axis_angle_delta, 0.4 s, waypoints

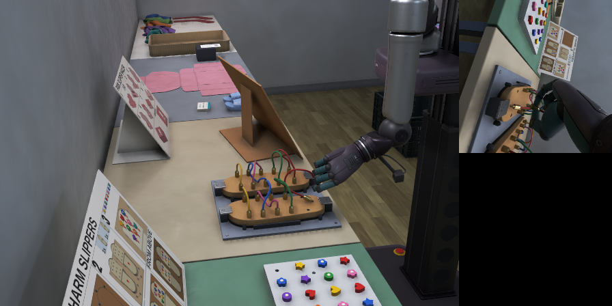R 441 306 92, 64 -51 -57, 62 78 0, 0, tips 15 35 107, 20 56 108, 7 45 63, -10 44 56, -22 42 50. Base. Camera 760 1369 689, -9 -90 -42, -99 12 -4

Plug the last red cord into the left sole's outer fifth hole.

position: 3.4 0.3 -3.0; rotation: -0.31 -0.63 0.71 1.0; gripper: 0.0; thumb: 0.2 0.7 -0.3; index: 0.1 -0.8 -0.6; middle: 0.0 0.0 -0.1; ring: 0.0 0.0 0.0; little: 0.1 -0.1 0.0
base: 0.0 0.0 0.0
